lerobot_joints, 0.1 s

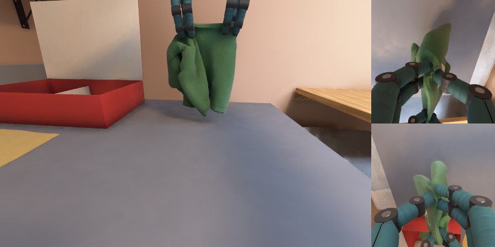R joints 135 41 -94 65 -65 81 51, 616 -29 1028, 13 12 -98, -99 1 -13, 0, tips 0 -7 142, 12 9 145, -12 9 145. L joints 133 47 -93 70 -68 81 50, 617 70 1022, 14 -11 -98, 99 2 14, 0, tips 0 6 142, 12 -8 145, -12 -9 145. Torso joints 401. Base. Head 8 22. Camera 190 13 966, 92 13 -37, 14 -99 0
{"right_j1.pos": 135.3, "right_j2.pos": 41.2, "right_j3.pos": -93.9, "right_j4.pos": 64.9, "right_j5.pos": -65.1, "right_j6.pos": 81.1, "right_j7.pos": 50.8, "right_grip.pos": 0, "right_thumb_x.pos": 0.0, "right_thumb_y.pos": -6.6, "right_thumb_z.pos": 142.2, "right_index_x.pos": 11.5, "right_index_y.pos": 9.4, "right_index_z.pos": 144.7, "right_middle_x.pos": -11.5, "right_middle_y.pos": 9.3, "right_middle_z.pos": 144.7, "left_j1.pos": 133.5, "left_j2.pos": 47.2, "left_j3.pos": -92.8, "left_j4.pos": 70.0, "left_j5.pos": -67.5, "left_j6.pos": 81.1, "left_j7.pos": 50.1, "left_grip.pos": 0, "left_thumb_x.pos": 0.0, "left_thumb_y.pos": 6.2, "left_thumb_z.pos": 142.0, "left_index_x.pos": 11.5, "left_index_y.pos": -8.2, "left_index_z.pos": 144.7, "left_middle_x.pos": -11.5, "left_middle_y.pos": -8.9, "left_middle_z.pos": 145.1, "t1.pos": 401.2, "forward.pos": 0.0, "left.pos": 0.0, "turn_left.pos": 0.0, "pan.pos": 7.9, "tilt.pos": 22.0}

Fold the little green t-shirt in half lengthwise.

{"right_j1.pos": 135.3, "right_j2.pos": 41.3, "right_j3.pos": -93.9, "right_j4.pos": 65.1, "right_j5.pos": -65.2, "right_j6.pos": 81.1, "right_j7.pos": 50.9, "right_grip.pos": 0, "right_thumb_x.pos": 0.0, "right_thumb_y.pos": 7.5, "right_thumb_z.pos": 134.6, "right_index_x.pos": 11.5, "right_index_y.pos": -4.0, "right_index_z.pos": 138.7, "right_middle_x.pos": -11.5, "right_middle_y.pos": -4.2, "right_middle_z.pos": 138.5, "left_j1.pos": 133.5, "left_j2.pos": 47.3, "left_j3.pos": -92.8, "left_j4.pos": 70.1, "left_j5.pos": -67.6, "left_j6.pos": 81.0, "left_j7.pos": 50.2, "left_grip.pos": 0, "left_thumb_x.pos": 0.0, "left_thumb_y.pos": -8.6, "left_thumb_z.pos": 133.9, "left_index_x.pos": 11.5, "left_index_y.pos": 4.1, "left_index_z.pos": 139.3, "left_middle_x.pos": -11.5, "left_middle_y.pos": 5.2, "left_middle_z.pos": 138.8, "t1.pos": 401.2, "forward.pos": 0.0, "left.pos": -0.1, "turn_left.pos": 0.0, "pan.pos": 7.9, "tilt.pos": 22.0}
